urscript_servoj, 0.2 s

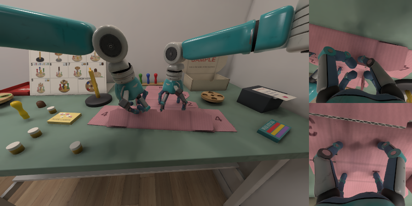R joints 75 21 -77 55 83 -77 3, 550 -98 864, 0 1 -100, 71 71 0, 105, tips 0 -59 123, 58 0 123, 0 59 123, -62 0 122. L joints 75 31 -79 93 71 -70 37, 469 41 899, 17 -17 -97, -73 64 -24, 6, tips 0 0 123, 19 0 91, 0 -20 91, -19 0 91. Torso joints 487. Base. Head -3 30. Camera 163 -4 1106, 87 -5 -50, -5 -100 0
servoj([1.3152, 0.3635, -1.3484, 0.9587, 1.4415, -1.3488, 0.0586]) # right
rq_move(43) # right
set_thumb([0.000, -0.059, 0.123]) # right
set_index([0.058, 0.000, 0.123]) # right
set_middle([0.000, 0.059, 0.123]) # right
set_ring([-0.062, 0.000, 0.122]) # right
servoj([1.3035, 0.5400, -1.3729, 1.6181, 1.2382, -1.2165, 0.6530]) # left
rq_move(243) # left
set_thumb([0.000, 0.000, 0.123]) # left
set_index([0.019, 0.000, 0.091]) # left
set_middle([0.000, -0.020, 0.091]) # left
set_ring([-0.019, 0.000, 0.091]) # left
set_torso([0.487])
set_base([0.000, 0.000, 0.0000])
set_head([-0.0535, 0.5240])

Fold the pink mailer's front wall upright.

servoj([1.2849, 0.3572, -1.3603, 0.9516, 1.4298, -1.3141, 0.0450]) # right
rq_move(46) # right
set_thumb([0.000, -0.058, 0.124]) # right
set_index([0.057, 0.000, 0.124]) # right
set_middle([0.000, 0.058, 0.123]) # right
set_ring([-0.058, 0.000, 0.123]) # right
servoj([1.3000, 0.5276, -1.3759, 1.5846, 1.2360, -1.2058, 0.6353]) # left
rq_move(247) # left
set_thumb([0.000, -0.002, 0.123]) # left
set_torso([0.486])
set_base([0.000, 0.000, -0.0001])
